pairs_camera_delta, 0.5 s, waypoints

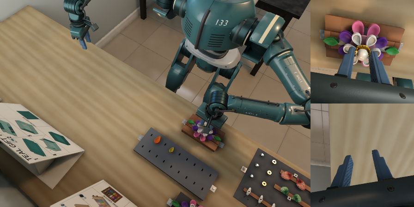R -335 -292 1090, -2 50 87, -24 84 -49, 37. L 218 96 959, -1 50 87, -78 -55 31, 28. Base. Camera 962, 1 -50 -87

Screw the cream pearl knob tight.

R: position x=+0 y=+0 z=+0 | L: position x=+0 y=+0 z=+0 rotation rx=+0.5 ry=-33.9 rz=-59.0 | base forward=+0 left=+0 turn_left=+0.0
